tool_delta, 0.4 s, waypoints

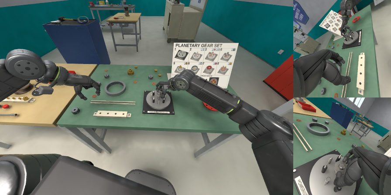R 73 420 412, -27 96 -7, -34 -2 94, 20, tips 14 16 91, 14 60 92, 5 38 52, -9 35 47, -18 36 43. L -245 312 300, 0 100 0, -77 0 -63, 40, tips 12 -13 105, 20 -66 106, 5 -66 105, -8 -34 55, -18 -32 50. Base. Head 16 47. Camera 493, 0 74 68, 100 0 0

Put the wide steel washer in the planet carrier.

R497499511500500500485t500507498i501492498m500500501r500500500l500500500 L500500500500500500501t500500500m500500500r500500500l500500500
